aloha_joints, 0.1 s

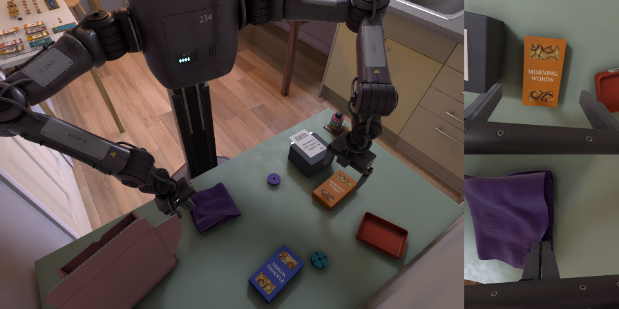R joints 89 54 -123 111 -43 1 -45, 392 -158 25, -2 34 -94, 13 -93 -34, 2. L joints 96 49 -112 86 -73 5 52, 524 303 111, 0 0 -100, 96 27 0, 107. Torso joints 760. Base. Camera 847 -184 805, -59 23 -77, 40 92 -3
[1.684, 0.857, -1.953, 1.504, -1.276, 0.092, 0.915, 0.98, 1.553, 0.937, -2.150, 1.939, -0.745, 0.012, -0.787, 0.02, 0.760, 0.000, 0.000, 0.000]

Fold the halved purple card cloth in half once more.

[1.684, 0.857, -1.952, 1.504, -1.277, 0.092, 0.916, 0.98, 1.554, 0.937, -2.148, 1.940, -0.748, 0.013, -0.784, 0.16, 0.760, 0.000, 0.000, 0.000]
